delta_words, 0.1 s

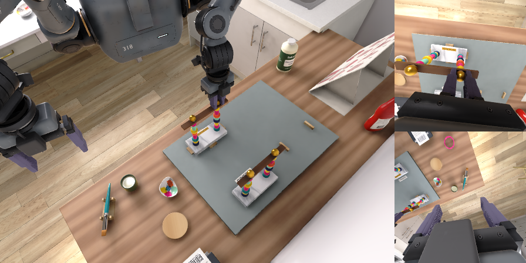R -318 462 251, 0 100 0, -91 0 -42, 94. L 28 691 557, 0 100 0, 82 0 57, 21. Base. Camera 894, -5 84 54, 100 6 0

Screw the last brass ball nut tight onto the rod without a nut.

R right 0 L left 1 tipaway 0 open 10
